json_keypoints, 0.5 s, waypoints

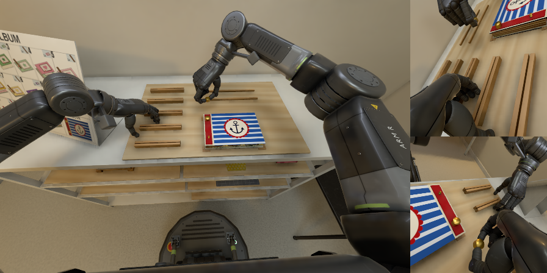R 539 -35 927, 2 0 -100, -49 87 -1, 5, tips 18 32 106, 18 60 108, 7 45 62, -10 42 56, -22 42 51. L 460 187 883, 0 0 -100, -70 71 -1, 68, tips 16 -5 124, 21 -88 125, 5 -89 125, -13 -89 122, -27 -92 108. Base. Head -3 47. Camera 141 -4 1270, 57 -4 -82, -5 -100 1
{"right": {"points": [537.5, -34.5, 1046.9, 545.6, -45.5, 927.0, 533.3, -23.8, 926.8], "thumb": [17.7, 32.5, 106.2], "index": [18.1, 59.8, 108.0], "middle": [6.8, 45.0, 62.4], "ring": [-10.1, 42.2, 56.2], "little": [-21.9, 41.9, 51.3]}, "left": {"points": [459.7, 187.3, 1002.8, 429.3, 218.3, 882.5, 491.3, 155.5, 883.0], "thumb": [15.6, -5.4, 124.1], "index": [20.6, -88.3, 125.4], "middle": [4.7, -89.0, 124.7], "ring": [-12.6, -89.5, 121.9], "little": [-27.4, -91.6, 108.4]}, "base": [0.0, 0.0, 0.000], "head": [-0.054, 0.821]}

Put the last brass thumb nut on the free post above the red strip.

{"right": {"points": [414.2, -33.0, 1040.3, 423.7, -36.3, 920.3, 404.7, -30.1, 920.3], "thumb": [18.0, 38.8, 102.7], "index": [19.6, 51.2, 103.6], "middle": [6.8, 45.0, 62.3], "ring": [-10.4, 42.0, 56.4], "little": [-21.4, 41.4, 51.5]}, "left": {"points": [459.6, 187.9, 997.7, 428.6, 219.4, 877.6, 490.9, 156.2, 877.8], "thumb": [15.8, -5.7, 124.2], "index": [20.6, -87.8, 125.4], "middle": [4.7, -88.9, 125.0], "ring": [-12.6, -88.9, 121.8], "little": [-27.5, -91.9, 108.5]}}
